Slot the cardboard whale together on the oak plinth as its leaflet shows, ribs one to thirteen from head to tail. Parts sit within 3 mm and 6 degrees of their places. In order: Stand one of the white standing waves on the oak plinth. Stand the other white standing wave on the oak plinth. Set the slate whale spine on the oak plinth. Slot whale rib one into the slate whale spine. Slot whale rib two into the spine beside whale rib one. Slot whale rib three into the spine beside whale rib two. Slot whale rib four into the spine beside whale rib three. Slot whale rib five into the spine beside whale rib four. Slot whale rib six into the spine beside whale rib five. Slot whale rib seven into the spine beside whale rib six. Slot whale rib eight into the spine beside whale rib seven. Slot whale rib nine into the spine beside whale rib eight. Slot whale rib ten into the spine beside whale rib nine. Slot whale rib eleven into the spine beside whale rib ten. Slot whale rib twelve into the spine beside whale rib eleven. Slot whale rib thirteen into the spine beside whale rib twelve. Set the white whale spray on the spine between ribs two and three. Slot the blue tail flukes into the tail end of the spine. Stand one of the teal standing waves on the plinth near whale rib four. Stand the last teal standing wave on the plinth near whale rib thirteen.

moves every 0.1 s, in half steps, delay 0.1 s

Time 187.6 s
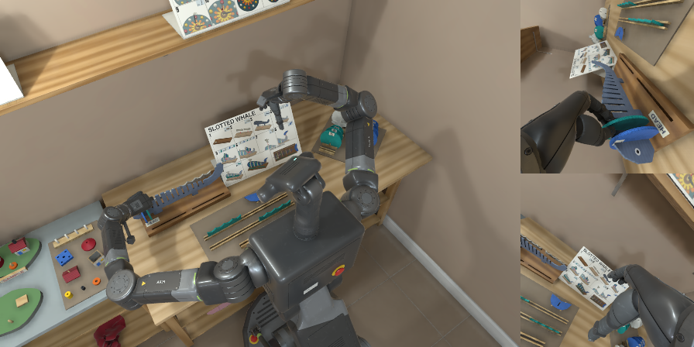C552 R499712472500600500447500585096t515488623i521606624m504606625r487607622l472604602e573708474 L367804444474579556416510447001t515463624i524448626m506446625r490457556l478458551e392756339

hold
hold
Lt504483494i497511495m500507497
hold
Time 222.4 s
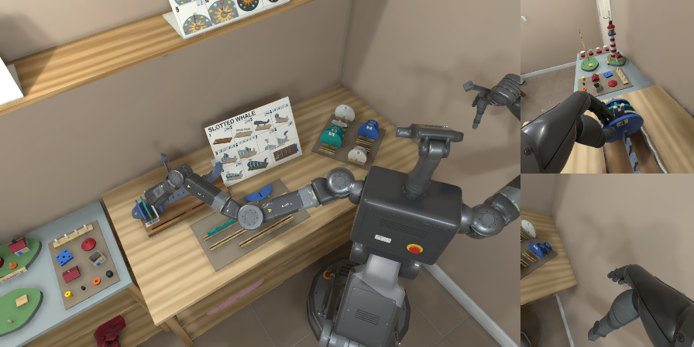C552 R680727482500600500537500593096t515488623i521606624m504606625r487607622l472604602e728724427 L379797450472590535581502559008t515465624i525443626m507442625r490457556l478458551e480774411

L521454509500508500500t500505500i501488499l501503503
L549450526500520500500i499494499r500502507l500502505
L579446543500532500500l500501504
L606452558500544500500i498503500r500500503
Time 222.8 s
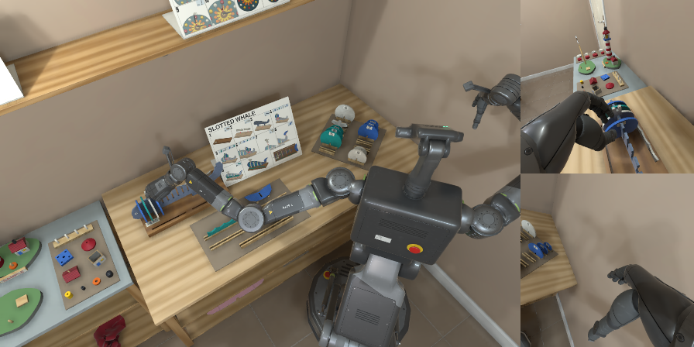C552 R680727482500600500537500593096t515488623i521606624m504606625r487607622l472604602e728724427 L387788455477589538587502549020t515470624i525435625m507437625r490459562l478461556e481774407

L619462566500550500500r500500502l501500502e523520453
L625476568499552498500r500500502l501500502
L625482570499552498500
L626486572499554498500r500500502l500500502
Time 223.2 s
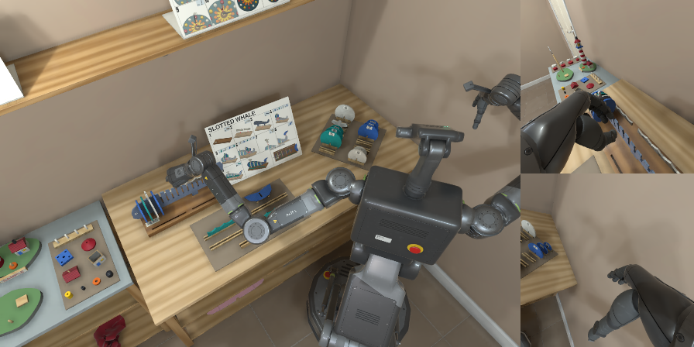C552 R680727481500600500537500593096t515488623i521606624m504606625r487607622l472604602e728724427 L411782468490590543598502518019t515470624i524436625m507436625r490459565l479461558e486778399

L626490572499554498500
L627492573499554498500
L629492573499554498500
L629492573499554498500r500501500e501514513
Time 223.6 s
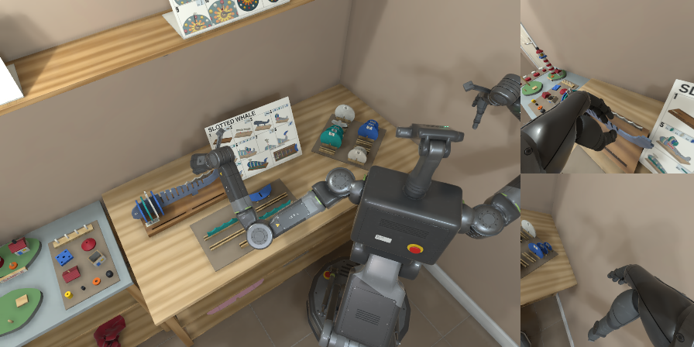C552 R680727482500600500537500593096t515488623i521606624m504606625r487607622l472604602e728724427 L436781481506590543598502482019t515470624i524436625m507436625r490459566l478461560e487781397

L627494573499554498500
L627494575499554498500
L627492575499554498500
L629492575499554498500e483498541
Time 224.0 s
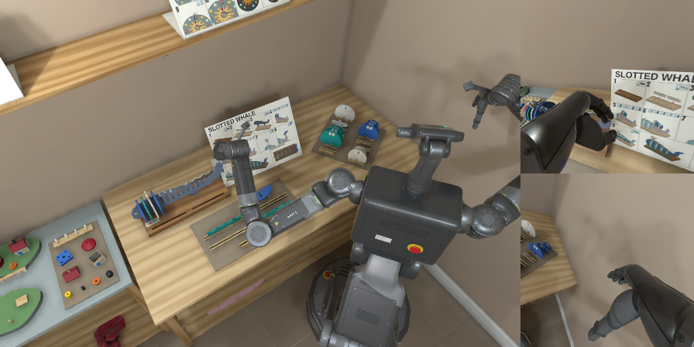C552 R680727482500600500537500593096t515488623i521606624m504606625r487607622l472604602e728724427 L461780495521590537586501449019t515470624i524436625m507436625r490460566l478461560e486781401

L629492575500554500500e483498550
L630492576500554500500e479492557
L628492577500554500500e478482564
L627494573499552498500e477476569
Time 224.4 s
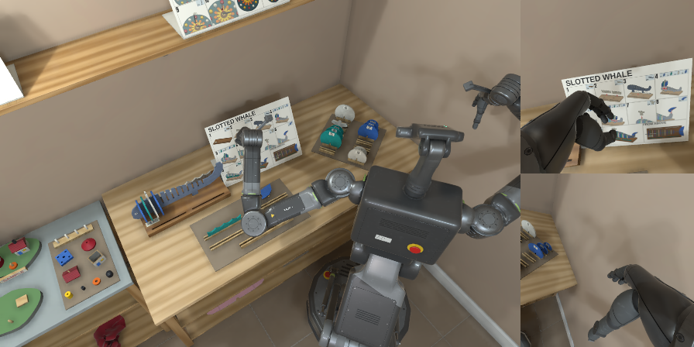C552 R680727482500600500537500593096t515488623i521606624m504606625r487607622l472604602e728724427 L486779509532591527562501422019t515470624i524436625m507436625r490460566l478461560e482780411

L627492575500552500500e478470577
L627494573500552500500e480464583
L629492575500552500500e484458592
L629494575500552500500e488450597
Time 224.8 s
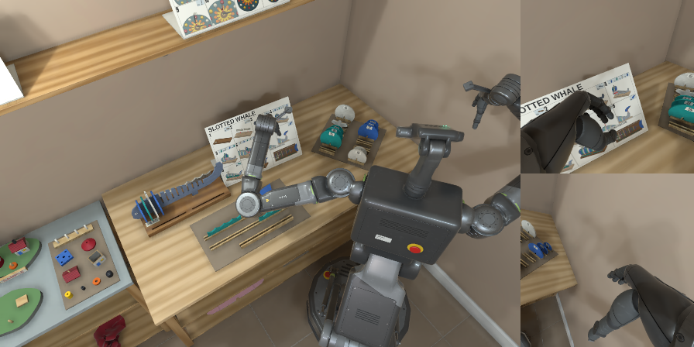C552 R680727482500600500537500593096t515488623i521606624m504606625r487607622l472604602e728724427 L511778523539591513531500405019t515470624i524436625m507436625r490460566l478461560e478773428

L627494575500552500500e494442603
L629500575500552500500e502434604
L629504575502552499500e514432610
L629514575502552499500
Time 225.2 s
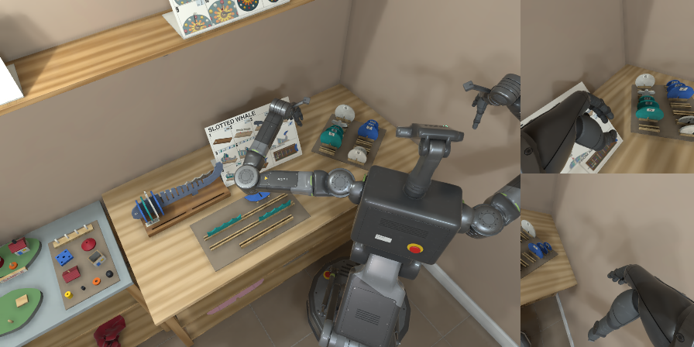C552 R680727482500600500537500593096t515488623i521606624m504606625r487607622l472604602e728724427 L536778537541591498495500400019t515470624i524436625m507436625r490460566l478461560e478760449

L627522573502550499500
L621542569500548500500
L611560565502544499500
L581586548502532499500
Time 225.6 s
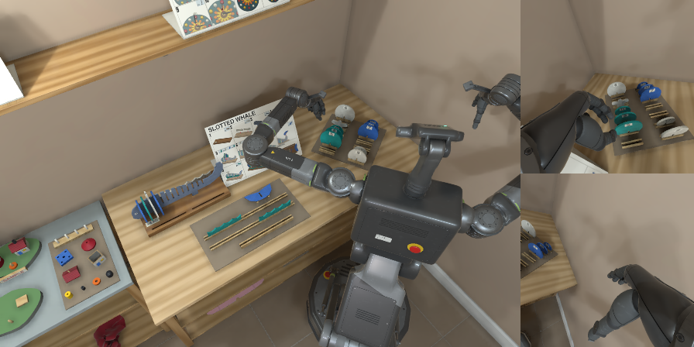C552 R680727482500600500537500593096t515488623i521606624m504606625r487607622l472604602e728724427 L560786550538591484462499408019t515470624i524436625m507436625r490460566l478461560e487746471

L548600529502518499500
L520594512
L505576502
L499552498
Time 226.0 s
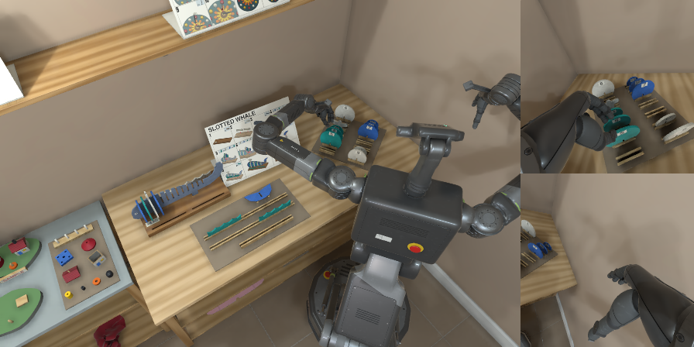C552 R680727482500600500537500593096t515488623i521606624m504606625r487607622l472604602e728724427 L567802554537591481454500411019t515470624i524436625m507436625r490460566l478461560e492746478

L499534498
hold
L501504497
L501498497
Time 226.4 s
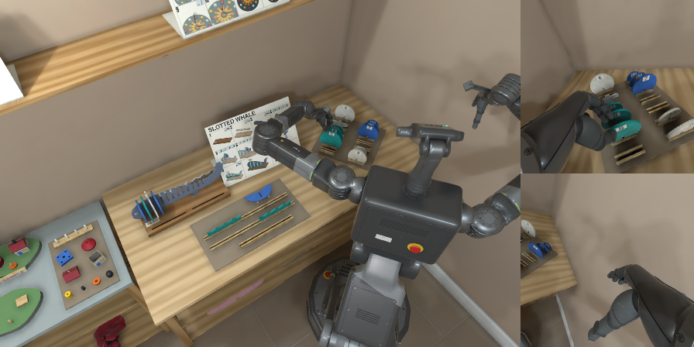C552 R680727482500600500537500593096t515488623i521606624m504606625r487607622l472604602e728724427 L566809553537591481455500411019t515470624i524436625m507436625r490460566l478461560e493748479

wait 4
L500498496
hold
hold
hold
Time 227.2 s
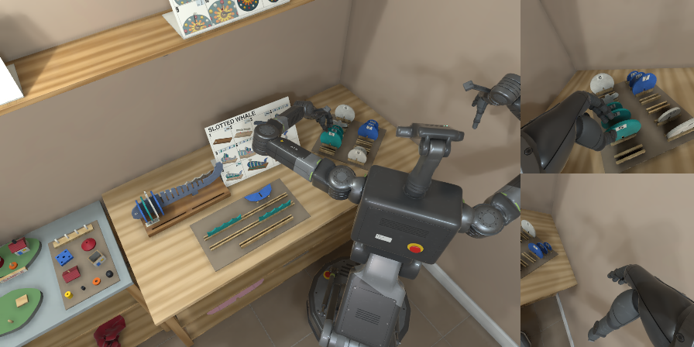C552 R680727482500600500537500593096t515488623i521606624m504606625r487607622l472604602e728724427 L566809553537591482455500411019t515470624i524436625m507436625r490460566l478461560e493748479

L501514497t500497500i500503500m500503500e505498507
L503530497501502502500t500495500i500505500m500505500e505498507
L503532497i500505500m500505500
L501522497t500495500i500506500m500506500
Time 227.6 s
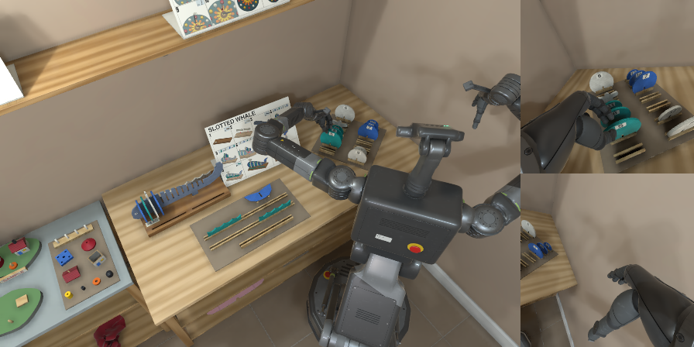C552 R680727482500600500537500593096t515488623i521606624m504606625r487607622l472604602e728724427 L566813553536591481454500411012t515467624i524440626m507440626r490460566l478461560e494748480

Lt500496500i500506500m500506500
L501500497t500496500i500506500m500506500
Li500506500m500506500
Lt500494498i499502499m499502498r500500499
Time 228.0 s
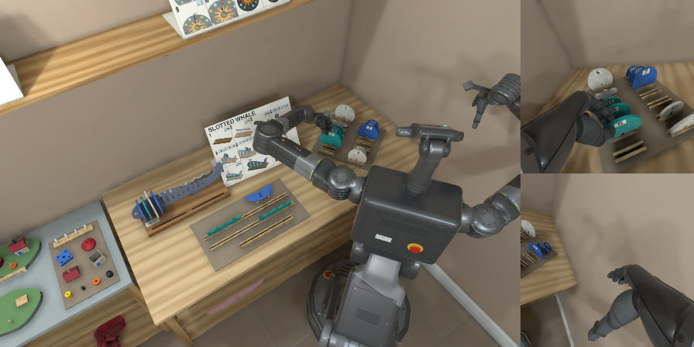C552 R680727482500600500537500593096t515488623i521606624m504606625r487607622l472604602e727724427 L566815553536591481454500411004t515464625i524446626m507446626r490460566l478461560e494749480

Lt501488496i499504498m499503497r500500497l501499498
Lt502484494i498505496m499505496
Li499504497r500500497l501499497
Lt502483494i498508496m500508497r500500497
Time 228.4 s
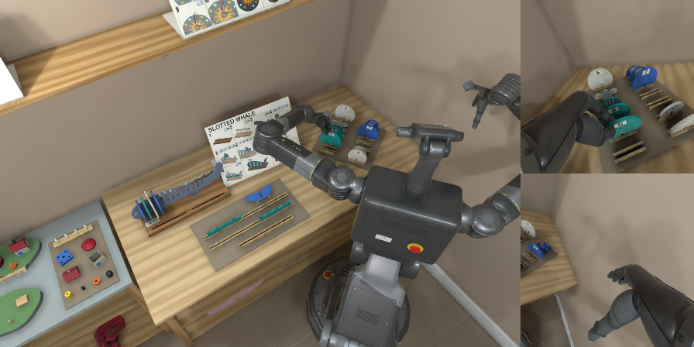C552 R680727482500600500537500593096t515488623i521606624m504606625r487607622l472604602e727724427 L566815553536591481454500411002t515463624i524447627m506446625r490460564l479460558e494749480

L501488497t501485495l500500498
L501474497r500500497l500500498
L499446496500498500500
L491422493500496500500r500499497l500499498
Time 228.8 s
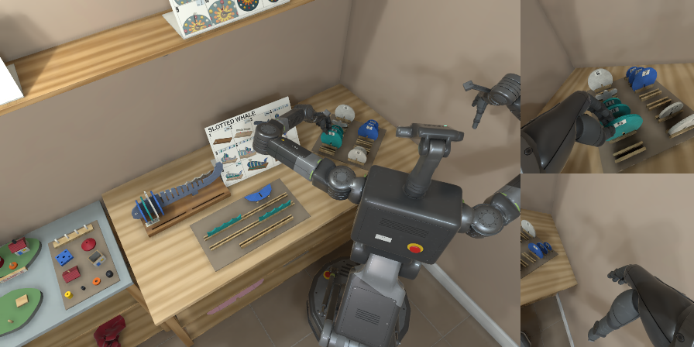C552 R680727482500600500537500593096t515488623i521606624m504606625r487607622l472604602e727724427 L566812553536591481454500411001t515463624i524447626m507447626r490460560l479460555e493748479

L469400480500488500500
L441396465500476500500r500499498l500499498
L415404451500466500500
L398422441500460500500
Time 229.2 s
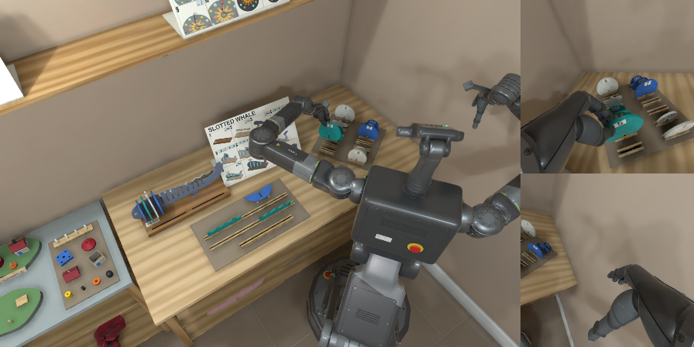C552 R680727482500600500537501593096t515488623i521606624m504606625r487607622l472604602e727724427 L558794549538591486465500406001t515463624i524447626m507447626r490459558l478459553e485750466

L387440434501454502500t502484495r500499499l500499498
L382454434501452502500
L380464433498452501500e479566395
L379472431498452501500r500499499e490566401
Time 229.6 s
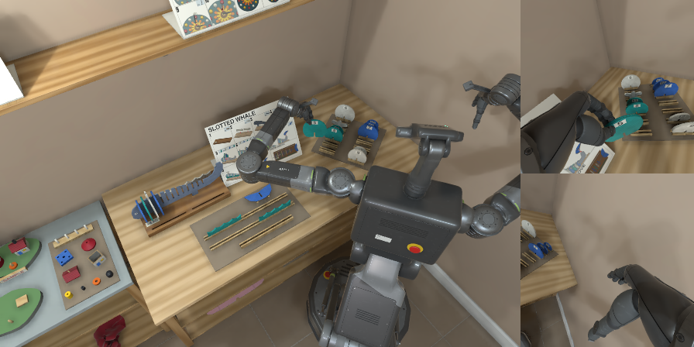C552 R680727482500600500537500593096t515488623i521606624m504606625r487607622l472604602e728724427 L536783537540592499495501400001t515462625i524446626m507446626r490458557l478458551e477762445

L379478431498450501500e498560406
L379480431499450503500e504550411
L377482431499450503500e508544415
L377484431499450503500e512536425
